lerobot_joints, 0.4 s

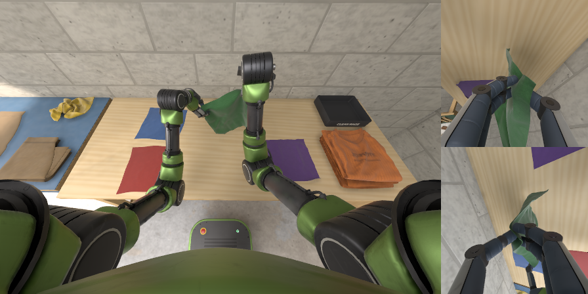R joints -17 37 121 -21 -98 -168, 635 -105 368, 37 0 -93, -92 13 -37, 0, tips 0 -4 141, 12 5 144, -12 5 144. L joints -7 22 117 10 -81 -153, 633 73 247, 23 -47 -85, 97 13 19, 0, tips 0 4 145, 12 -3 146, -12 -3 147. Torso joints 580. Base. Head 0 58. Camera 104 0 771, 53 0 -85, 0 -100 0
{"right_j1.pos": -17.3, "right_j2.pos": 37.4, "right_j3.pos": 120.5, "right_j4.pos": -20.5, "right_j5.pos": -97.6, "right_j6.pos": -168.4, "right_grip.pos": 0, "right_thumb_x.pos": 0.0, "right_thumb_y.pos": -4.0, "right_thumb_z.pos": 141.4, "right_index_x.pos": 11.5, "right_index_y.pos": 5.4, "right_index_z.pos": 143.7, "right_middle_x.pos": -11.5, "right_middle_y.pos": 5.3, "right_middle_z.pos": 143.8, "left_j1.pos": -6.9, "left_j2.pos": 22.5, "left_j3.pos": 116.5, "left_j4.pos": 10.5, "left_j5.pos": -81.3, "left_j6.pos": -152.8, "left_grip.pos": 0, "left_thumb_x.pos": 0.0, "left_thumb_y.pos": 3.8, "left_thumb_z.pos": 145.0, "left_index_x.pos": 11.5, "left_index_y.pos": -2.6, "left_index_z.pos": 146.5, "left_middle_x.pos": -11.5, "left_middle_y.pos": -3.3, "left_middle_z.pos": 147.0, "t1.pos": 580.1, "forward.pos": 0.0, "left.pos": 0.0, "turn_left.pos": 0.0, "pan.pos": 0.0, "tilt.pos": 58.0}

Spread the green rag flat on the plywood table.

{"right_j1.pos": -16.4, "right_j2.pos": 36.1, "right_j3.pos": 120.0, "right_j4.pos": -19.5, "right_j5.pos": -96.4, "right_j6.pos": -168.2, "right_grip.pos": 0, "right_thumb_x.pos": 0.0, "right_thumb_y.pos": 10.7, "right_thumb_z.pos": 133.3, "right_index_x.pos": 11.5, "right_index_y.pos": -6.9, "right_index_z.pos": 137.8, "right_middle_x.pos": -11.5, "right_middle_y.pos": -7.5, "right_middle_z.pos": 137.5, "left_j1.pos": -11.0, "left_j2.pos": 28.4, "left_j3.pos": 118.8, "left_j4.pos": -3.3, "left_j5.pos": -89.7, "left_j6.pos": -159.0, "left_grip.pos": 0, "left_thumb_x.pos": 0.0, "left_thumb_y.pos": -20.7, "left_thumb_z.pos": 130.0, "left_index_x.pos": 11.5, "left_index_y.pos": 17.8, "left_index_z.pos": 135.4, "left_middle_x.pos": -11.5, "left_middle_y.pos": 17.5, "left_middle_z.pos": 135.8, "t1.pos": 580.1, "forward.pos": 0.0, "left.pos": 0.0, "turn_left.pos": 0.0, "pan.pos": 0.0, "tilt.pos": 58.0}
